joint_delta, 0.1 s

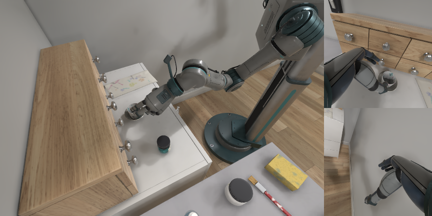R joints 145 120 96 136 42 145 139, 271 -396 281, 0 0 -100, 100 0 0, 93, tips 15 -10 122, 21 103 119, 4 105 123, -13 105 119, -28 101 98. L joints 33 2 -135 104 -155 -90 63, 586 525 115, 69 -23 -69, -32 -95 0, 69, tips 15 -6 122, 24 -89 122, 6 -89 123, -9 -31 75, -19 -32 69. Torso joints 709. Camera 388 878 535, 21 -63 -75, -96 -26 -5

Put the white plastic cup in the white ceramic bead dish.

R500500499500500499500500 L521509525538538421503501t500500500i500499501m500500500r499499502l501499502
